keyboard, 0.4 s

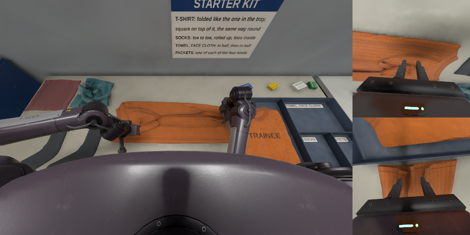R 266 600 304, 0 100 0, 0 0 -100, 50. L -224 589 218, 0 95 32, -100 0 -1, 26. Base. Head 0 63. Camera 651, 0 89 45, 100 0 0

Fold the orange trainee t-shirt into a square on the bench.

R> a6 r30 s2 L> a7 r28 s2 k1 z4
